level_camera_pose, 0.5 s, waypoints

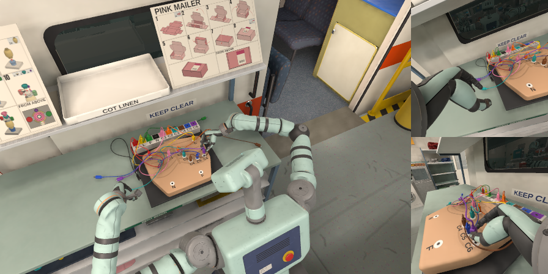R -22 1002 775, -38 63 -68, -88 -2 47, 3, tips 13 28 103, 14 48 105, 5 38 53. L -287 896 485, 33 91 26, 62 0 -79, 16, tips 13 -19 104, 13 -59 105, 5 -36 62. Base. Camera 1096, -1 76 65, 100 2 0
R495751444462563432412498547003t500500500i500500500m500500500 L428724371533591526562500421016t500500500i500500500m500500500 B500500500

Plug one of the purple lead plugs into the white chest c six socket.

R495754444462563432412497547000t502511496i502490496 Li500501500
